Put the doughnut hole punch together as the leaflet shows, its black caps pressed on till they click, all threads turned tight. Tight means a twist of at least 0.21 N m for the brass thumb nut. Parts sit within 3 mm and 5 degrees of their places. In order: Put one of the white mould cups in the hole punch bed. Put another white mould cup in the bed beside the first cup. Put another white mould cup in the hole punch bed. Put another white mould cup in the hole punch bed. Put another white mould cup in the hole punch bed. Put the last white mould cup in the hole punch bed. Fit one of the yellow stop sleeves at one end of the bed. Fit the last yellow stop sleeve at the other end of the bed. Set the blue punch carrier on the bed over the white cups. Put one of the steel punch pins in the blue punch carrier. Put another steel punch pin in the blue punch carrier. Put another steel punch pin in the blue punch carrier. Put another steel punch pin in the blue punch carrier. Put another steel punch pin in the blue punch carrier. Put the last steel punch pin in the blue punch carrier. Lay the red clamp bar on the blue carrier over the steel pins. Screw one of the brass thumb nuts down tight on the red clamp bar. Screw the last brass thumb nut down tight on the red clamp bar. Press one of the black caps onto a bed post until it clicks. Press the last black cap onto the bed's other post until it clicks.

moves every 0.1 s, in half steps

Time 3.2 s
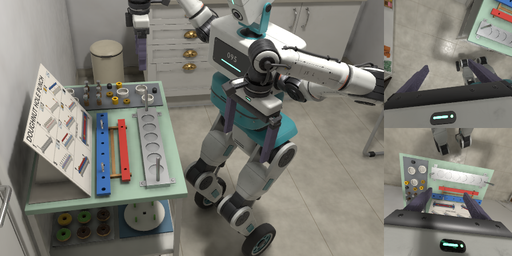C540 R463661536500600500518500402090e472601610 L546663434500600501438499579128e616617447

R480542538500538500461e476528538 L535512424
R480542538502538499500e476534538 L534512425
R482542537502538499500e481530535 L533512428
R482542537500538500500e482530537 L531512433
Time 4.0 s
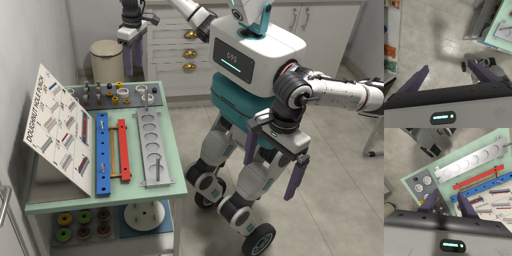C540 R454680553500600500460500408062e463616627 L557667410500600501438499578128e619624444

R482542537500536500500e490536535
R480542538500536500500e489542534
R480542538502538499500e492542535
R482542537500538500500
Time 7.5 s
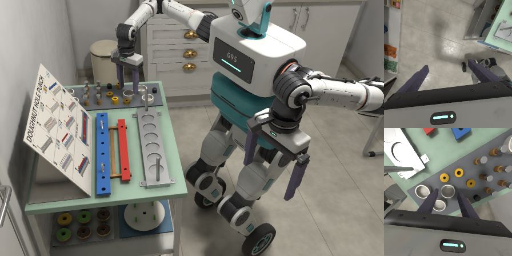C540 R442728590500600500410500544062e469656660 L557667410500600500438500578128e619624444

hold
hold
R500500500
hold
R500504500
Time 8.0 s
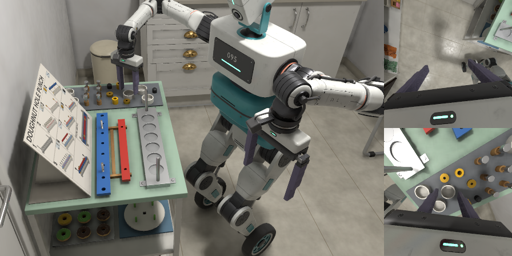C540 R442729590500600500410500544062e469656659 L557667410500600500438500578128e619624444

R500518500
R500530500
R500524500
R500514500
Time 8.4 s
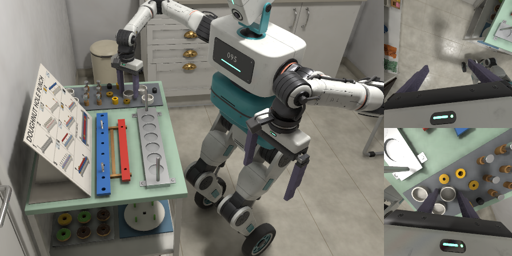C540 R442734590500600500410500544062e469656659 L557667410500600500438500578128e619624444

hold
hold
R500500500498500501485
hold
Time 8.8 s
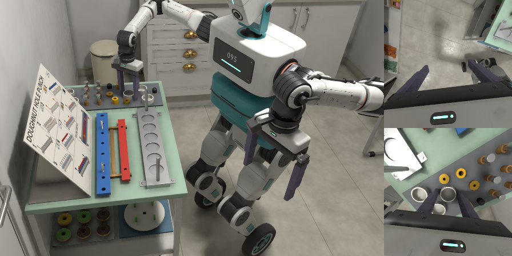C540 R442735590500600500410500544059e469656659 L557667410500600500438500578128e619624444

hold
hold
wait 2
R500488500
R499472498500498500500
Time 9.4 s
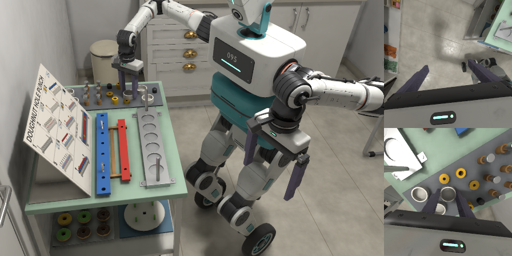C540 R442734590500600500410500544049e469657660 L557667410500600500438500578128e619624444

R500448491500492500500
R501430478500484500500
R502438446502478499500e464470460
R504460419502476499500e448456429
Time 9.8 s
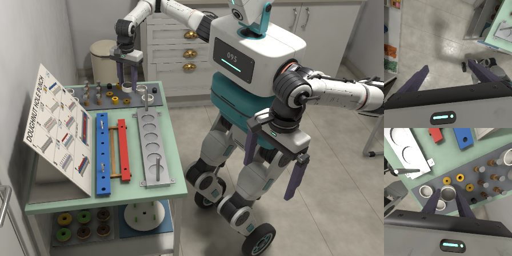C540 R442721584500600500406500533049e466653655 L557667410500600500438500578128e619624444

R510488403500474500500e446456417
R516506400500472500500 L500500500
R536518406500474500500
R556520417498474501500
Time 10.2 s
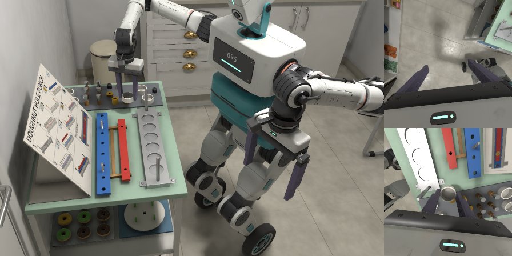C540 R447721562500600501401500513049e454644636 L557667410500600500438500578128e619624444

R572518440497474499500
R579516461497474499500
R567516473497472499500e491492467
R551518481499474498500
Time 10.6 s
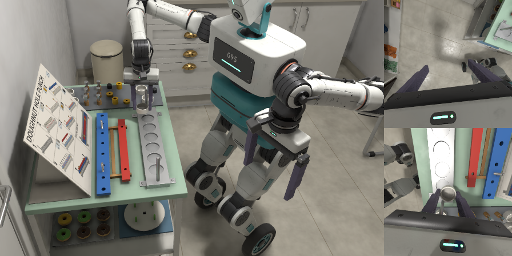C540 R463724552500600500400500492049e451642624 L557667410500600500438500578128e619624444

R531520490500478500500
R512520497498484501500
R502514499499492498500
R500510500499498498500
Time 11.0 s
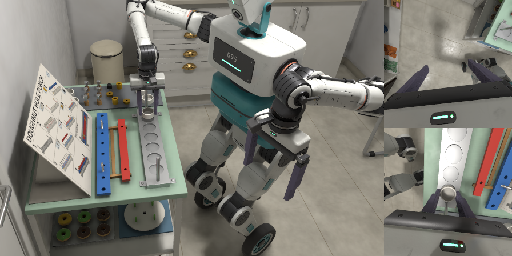C540 R467728551500600500402500480049e450643621 L557667410500600500438500578128e619624444

hold
R498502501
hold
hold
R500500500
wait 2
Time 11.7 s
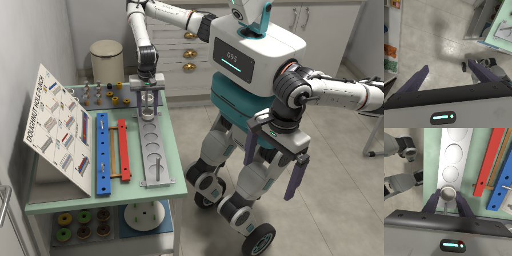C540 R467729551500600500402500480049e450644622 L557667410500600500438500578128e619624444

R500508500
R501514502
R501516502
R500514500
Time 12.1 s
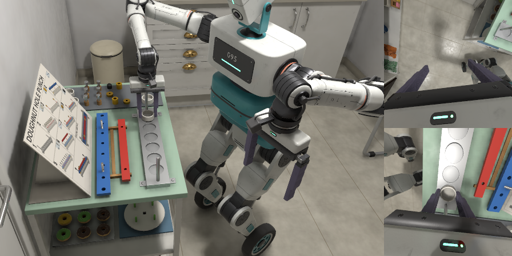C540 R467732551500600500402500480049e450645622 L557667410500600500438500578128e619624444

R500512500
R500508500
R500504500
hold
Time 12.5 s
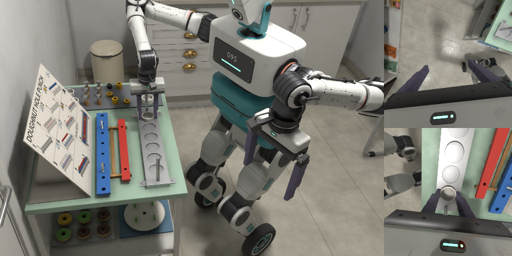C540 R467734551500600500402500480049e449646621 L557667410500600500438500578128e619624444

hold
R500500500500500500513
hold
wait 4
R500498500
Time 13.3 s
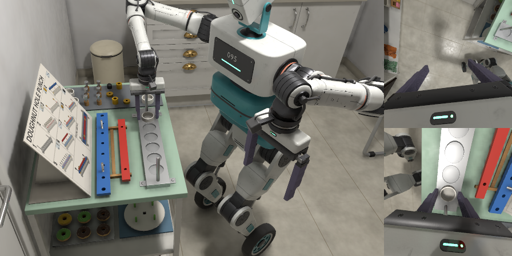C540 R467734551500600500402500480062e449646621 L557667410500600500438500578128e619624444

R500492500
R499478512498496501500
R496460535496492500500
R494460562493490499500
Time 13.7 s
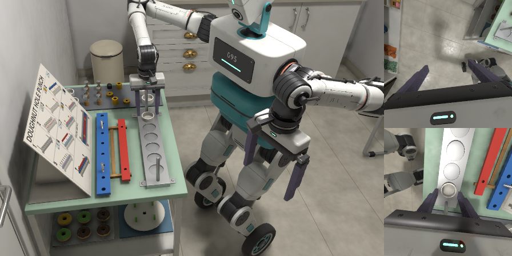C540 R466729554500600498403500477062e451645628 L557667410500600500438500578128e619624444

R489474586492486497500
R491488595491484495500
R491496590491484495500
R492502579492484497500
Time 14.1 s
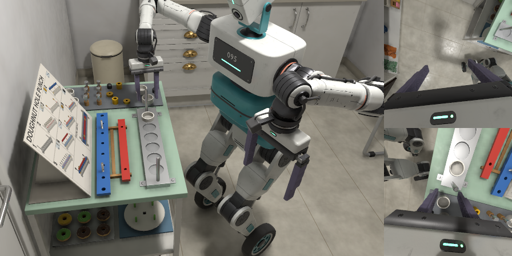C540 R464725574503599490406500466062e465654655 L557667410500600500438500578128e619624444

R495510562492484497500
R497516541494486496500
R499520518497490497500
R500516504497494499500
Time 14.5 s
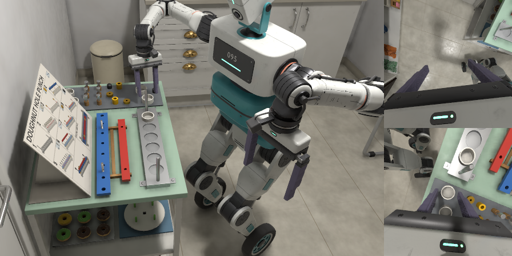C540 R464728583507599485410500456062e477661666 L557667410500600500438500578128e619624444

hold
R498502501500498500500
hold
hold
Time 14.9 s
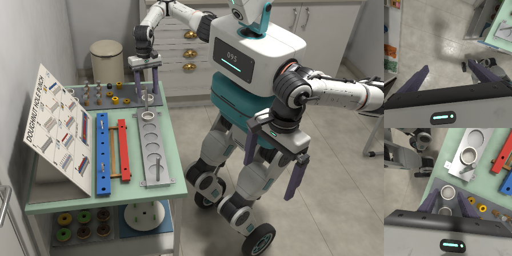C540 R463729583508599485411500455062e477661667 L557667410500600500438500578128e619624444

R501516497
R501532497
R500526500
R501514502
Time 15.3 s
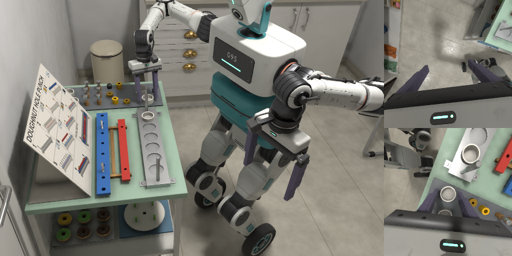C540 R463734583508599485411500455062e477661666 L557667410500600500438500578128e619624444

hold
hold
R498500501500500500484
hold
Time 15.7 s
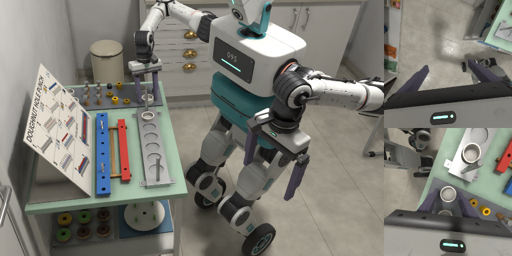C540 R463734583508599485411500455059e477661666 L557667410500600500438500578128e619624444

R500500500
hold
hold
hold
R500488500
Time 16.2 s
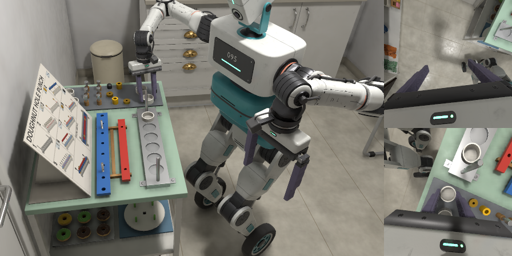C540 R463734583508599485411500455049e477661666 L557667410500600500438500578128e619624444

R499472498
R494448492499504498500
R488430484500506500500
R471432461500508500500
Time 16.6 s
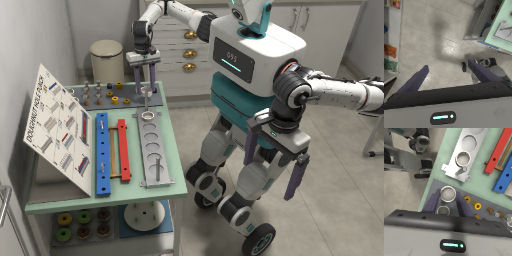C540 R461721580507598484409500458049e475660665 L557667410500600500438500578128e619624444

R453448436500508500500
R445472420500508500500e434444425
R450492411500510500500e438448418
R476500405500510500500e446454412
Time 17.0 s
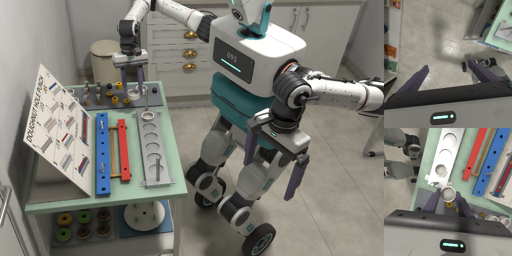C540 R451716562507599484407501464049e461649649 L557667410500600500438500578128e619624444

R510506403500510500500
R542504410498510501500
R566504423498510501500
R572514436498508501500
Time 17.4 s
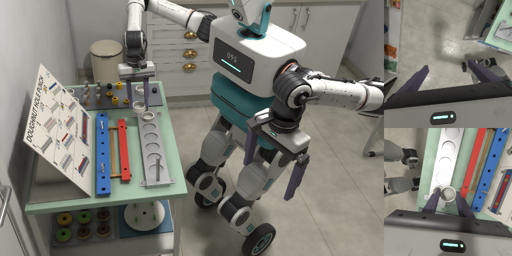C540 R461717543505599484404500471049e453642630 L557667410500600500438500578128e619624444

R565526446498508501500
R545538464497510499500
R524544480497510499500e493504470
R510538493
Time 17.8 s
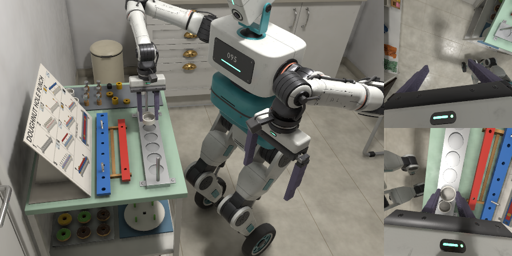C540 R470726536504599483402500478049e450641619 L557667410500600500438500578128e619624444

R504526498500504500500
R500516500500504500500
R500508500
R500504500
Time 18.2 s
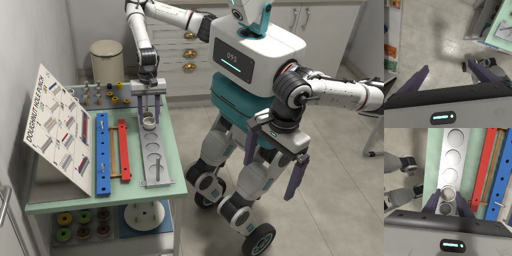C540 R470729536503599483402500480049e449642618 L557667410500600500438500578128e619624444

R500504500
hold
hold
hold
R498506501
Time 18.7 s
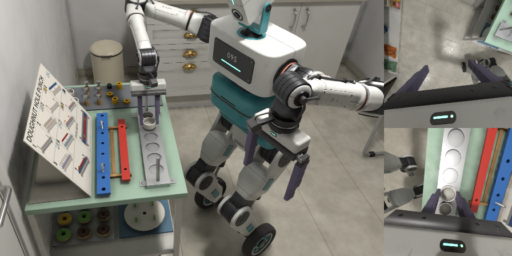C540 R470729536503599483402500480049e449643617 L557667410500600500438500578128e619624444

R498512501
R500514500
R500512500
R500512500
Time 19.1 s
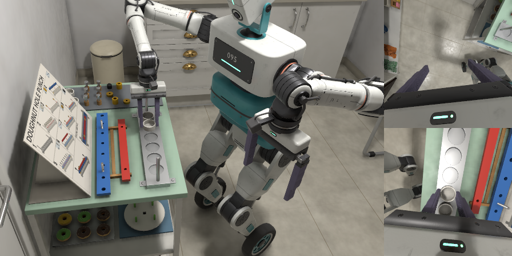C540 R470732536503599483402500480049e449644617 L557667410500600500438500578128e619624444

R500510500
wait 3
R500500500500500500513
hold
hold
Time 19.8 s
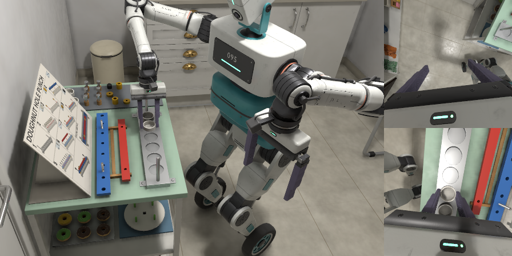C540 R470733536503599483402500480049e449644617 L557667410500600500438500578128e619624444

hold
hold
hold
R500496500
R500492500
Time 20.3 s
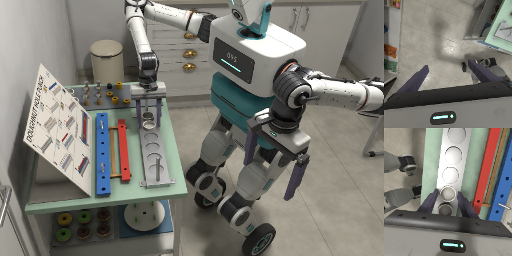C540 R470733536503599483402500480062e449644617 L557667410500600500438500578128e619624444

R497480512
R492462535502500499500
R487460559504500500500
R482476581505500502500
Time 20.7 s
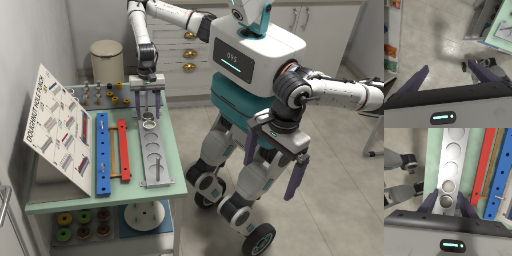C540 R468726543503599485402500480062e451643626 L557667410500600500438500578128e619624444

R477492594507500501500e531514591
R477498599507500501500e539522590
R477502599507500501500e546532589
R477502599507500501500
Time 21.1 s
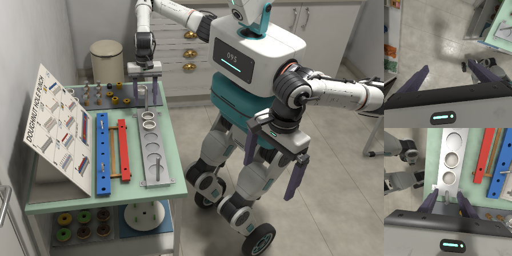C540 R463725565502599488402500480062e460649647 L557667410500600500438500578128e619624444

R477502599509500500500
R477502599509500500500
R478500596508500503500
R478500590508500503500
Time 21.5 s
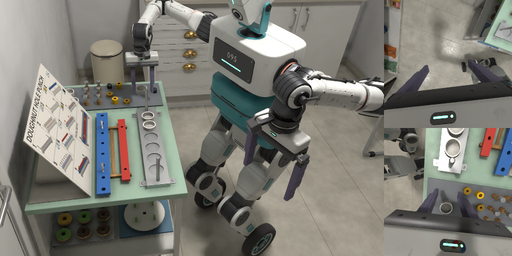C540 R458725586501600493402500480062e474660664 L557667410500600500438500578128e619624444

R481504577509500500500
R485512562509500500500e538530524
R490518540508500503500
R494518520
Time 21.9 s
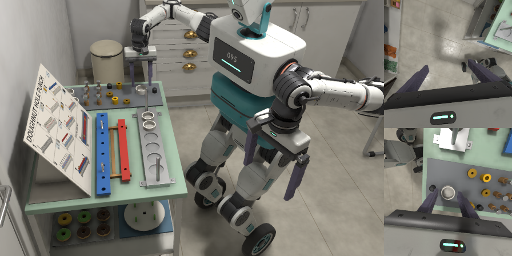C540 R455727600500600498402500480062e483666670 L557667410500600500438500578128e619624444

R499514507504500500500
R500508500
hold
hold
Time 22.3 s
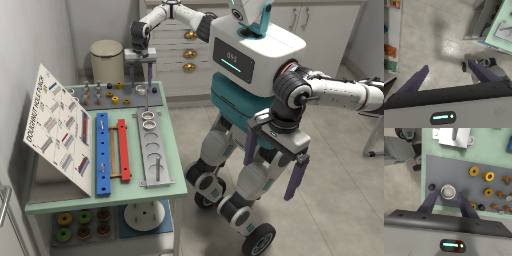C540 R455729601500600500402500480062e483666670 L557667410500600500438500578128e619624444

hold
R498516501
R498532501
R500528500
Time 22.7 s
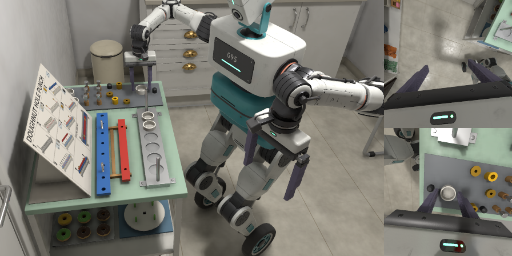C540 R454734601501600500402501480062e483666670 L557667410500600500438500578128e619624444

R500514500
hold
hold
R500500500500500500485
hold
